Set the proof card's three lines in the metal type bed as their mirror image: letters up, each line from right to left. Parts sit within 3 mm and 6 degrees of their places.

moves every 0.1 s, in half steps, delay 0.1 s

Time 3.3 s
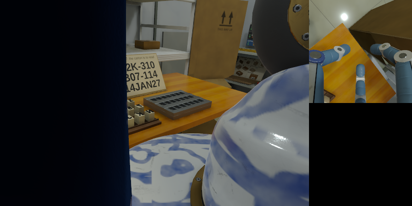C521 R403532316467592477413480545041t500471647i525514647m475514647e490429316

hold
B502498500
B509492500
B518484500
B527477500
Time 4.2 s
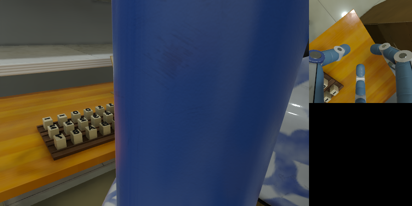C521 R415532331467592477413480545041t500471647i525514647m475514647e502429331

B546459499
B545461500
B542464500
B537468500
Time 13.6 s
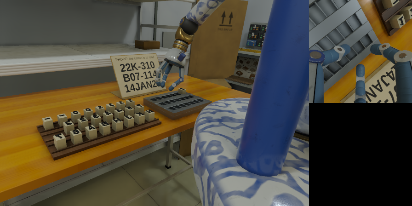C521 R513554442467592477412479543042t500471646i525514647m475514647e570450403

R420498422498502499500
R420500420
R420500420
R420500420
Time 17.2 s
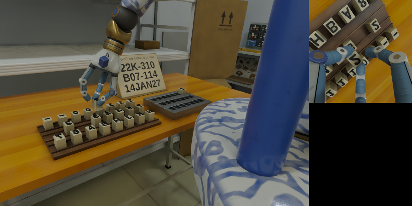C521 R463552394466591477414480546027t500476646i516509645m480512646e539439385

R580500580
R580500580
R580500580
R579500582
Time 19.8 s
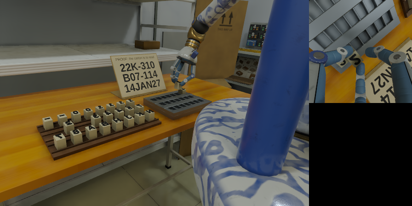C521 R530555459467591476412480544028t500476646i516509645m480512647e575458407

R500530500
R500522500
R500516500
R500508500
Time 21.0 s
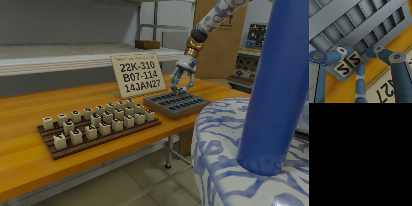C521 R530563459467591476412480544030t500475646i516510645m479512647e574463409

R500498500
R500484500i504502501
R498468495t500498500i506503501m498501500
R487460472i506504501m497502500
R470460447t500498500i505503501
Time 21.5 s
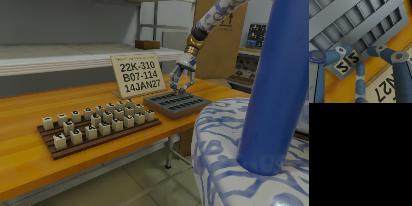C521 R529558459467591477412480544036t500473646i521512646m477513647e574458407

R457474425
R450488414
R449498411
R450498409
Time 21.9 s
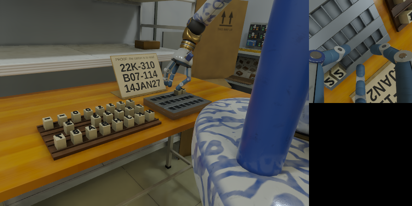C521 R520554443467592477412480544042t500471646i525514647m475515647e572446401

R448500409499502502500
R448500409
R449500411498502499500
R449498411
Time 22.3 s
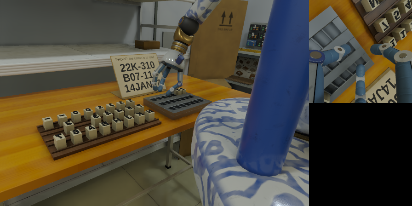C521 R509554424466591477413479545042t500471646i525514647m475515647e568439395

R447498411
R450500409
R452506415499502502500
R457512425
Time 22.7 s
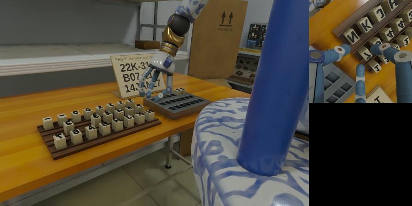C521 R500554408467592477413480545042t500471646i525514647m475515647e563435391

R472516449
R485518471
R493512489
hold
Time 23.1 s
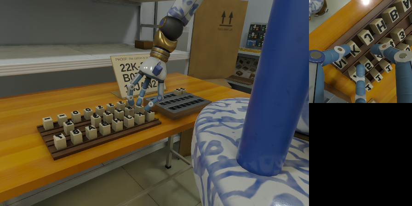C521 R493557397466591478414479546042t500471646i525514647m475515647e558435389

hold
hold
R497514497
R494528494
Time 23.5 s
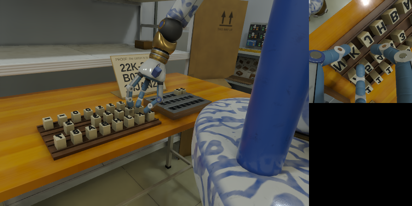C521 R493558396466591477414479546042t500471646i525514647m475515647e557435390

R494530494
R497522497t500502500i498499500m503498500
R499512497t500505500i496497500m505497500
R501508498
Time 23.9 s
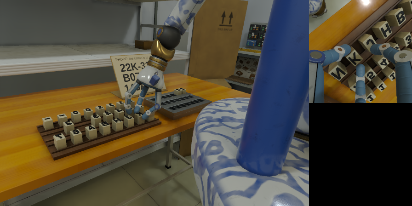C521 R492564395466591477414479546040t500472646i524514647m476514647e555439392

Rt500505500i496497500m504498500
R500498500t500502499i497498498m504498498
R500484500t500505498i493496497m508495496
R501466503
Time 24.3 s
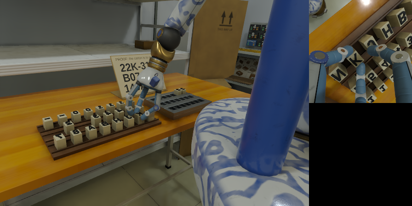C521 R492564395466591477414479546030t500476646i519511646m480512647e555440393

R509446516t500506498i495497498m506494497
R519436537i497499499m505494498
R534452564
R545476582
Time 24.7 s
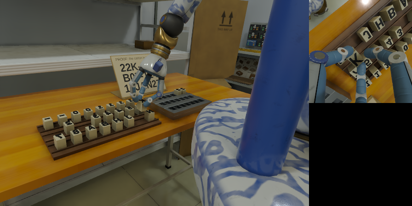C521 R495552402466591478414479546024t500477646i513508643m482513646e561433388

R549494592
R549500594500498500500
R549502592m504492497
R549500592501498498500
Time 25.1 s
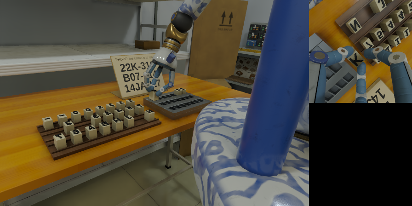C521 R506552421466591477413479545024t500477646i513508643m482513646e568438394

R549500592
R549500592
R549502592500498500500
R550502591
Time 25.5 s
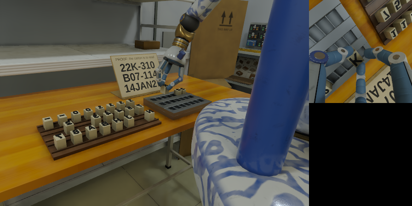C521 R515551438467591476413480545024t500477646i513508643m481512646e571443398

R542504577
R531504560502500501500
R522506540
R513506524
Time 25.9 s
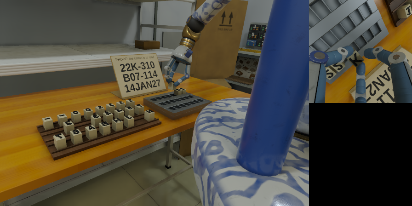C521 R524553454467591476412480544024t500477646i513508643m481512646e573454405

R505504510
R501502504
R502502501
hold
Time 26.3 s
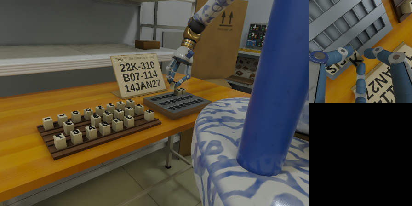C521 R524553455467591476413480544024t500477646i513508643m481512646e573455406

hold
Rm504492498
R500502500
R500518500500504500500
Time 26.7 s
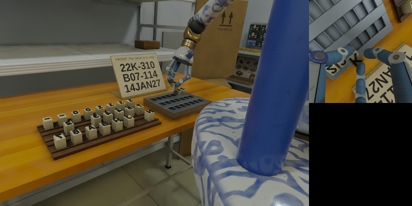C521 R524553455467591476413480544025t500477646i513508643m480512646e574455406

R500534500500508500500
R500536500
R500530500
R502522501
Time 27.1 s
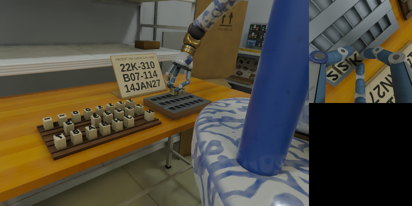C521 R524560455466591477414480547025t500477646i513508643m480511647e574459407

R502516501
R500508500
hold
R500500500
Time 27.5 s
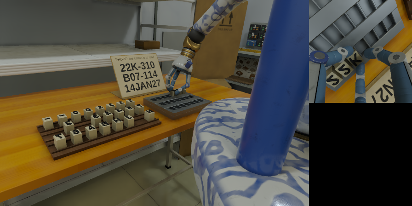C521 R525563455466591477414480547025t500477646i513508643m480511647e573460408

hold
Rt500504499m504495498
Rt500501499m501498499
Rt500499500m499500500
Rt500499500i501501500m499501500
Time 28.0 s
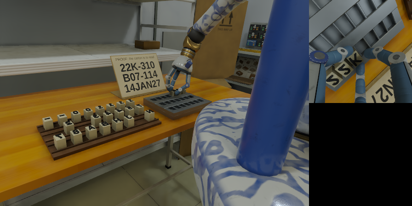C521 R525563455466591477414480547026t500476646i513508643m479512647e573460408

Rt500498500i502501500m498501500
Ri503502500
Ri502501500
Ri504502501m499500500
R501496498i505503502
R501482498i506503503
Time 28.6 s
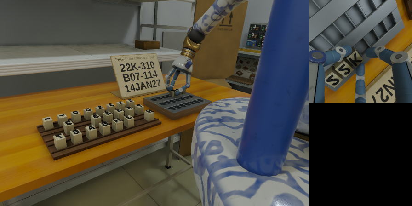C521 R525563455466591477414480547032t500474646i517510644m477513647e573460408

R495466496t500497500i507504502m498502500
R471460479
R444462456
R424476440
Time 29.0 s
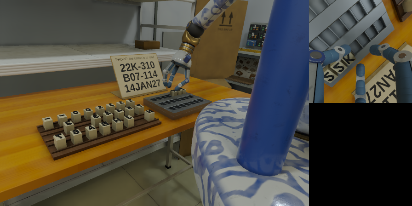C521 R519555451466591478414479547041t500471646i524514646m476514647e571453405

R415490435
R413500434
R413500434
R414498433
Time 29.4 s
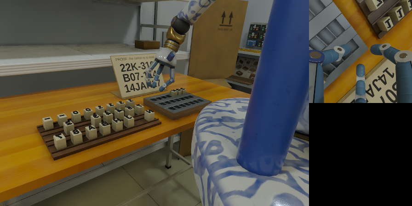C521 R501554438466591478414480547041t500471646i525514646m475514647e563448401

R412498432
R412500432
R414500433
R413498434
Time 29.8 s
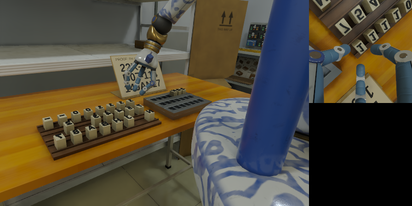C521 R483554424466591478414480547041t500471646i525514646m475514647e552446397

R413498434500498500500
R414500433
R414500433
R413498434
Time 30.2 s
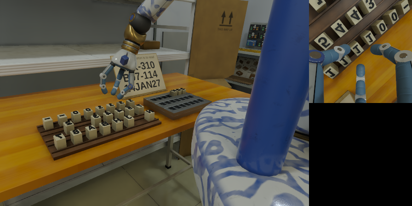C521 R467554412467592477414480546041t500471646i525514646m475514647e543446393

R413498434
R414500433
R414502433
R419506436
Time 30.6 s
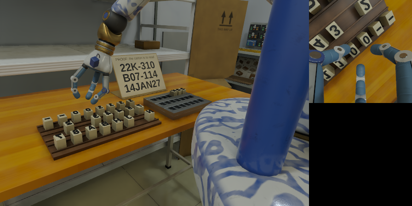C521 R446554396467592477414480546041t500471646i525514646m475514647e527449385

R425510443
R447516459
R470518478
R490512492
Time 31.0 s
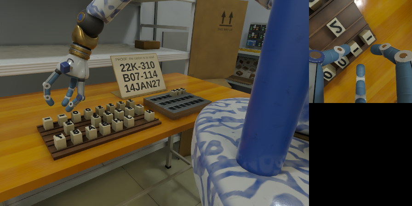C521 R434557388467592477414480546041t500471646i525514646m475515647e518454381

hold
hold
R500500500
R500502500
R497514497
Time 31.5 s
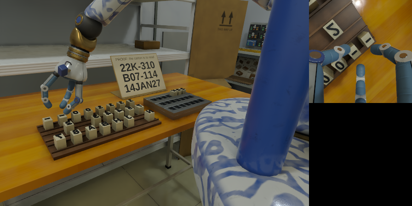C521 R434558387466591477414480546041t500471646i525514646m475515647e518454381

R494526494
R494528494
R497522497t500502501i499499501m503498500
R498514499t500504501i497498501m505497500
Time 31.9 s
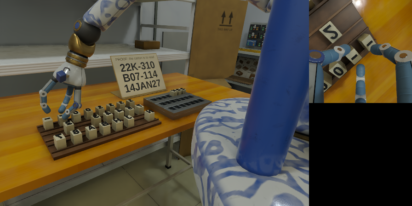C521 R433563386466591477414480546041t500471646i525514646m475514647e516458381

R498508499t500505500i496498500
Rt500505500i495497500m504498500
R500498500t500504498i495497498m504497498
R500482500t500506497i492495496m508495496
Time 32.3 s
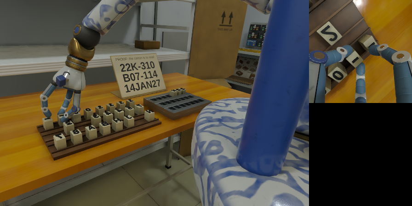C521 R433564386466591477414480546033t500476647i521512647m480512647e516458381

R503464503i494496497m508494496
R521444514t500506498
R540436530
R563452548m505493498
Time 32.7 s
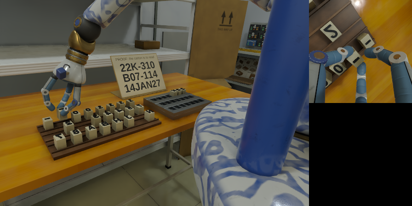C521 R434558387466591478414479546025t500477646i514508644m482513646e518454381

R578478560i499500500
R587496566
R589500566
R589500566500498500500
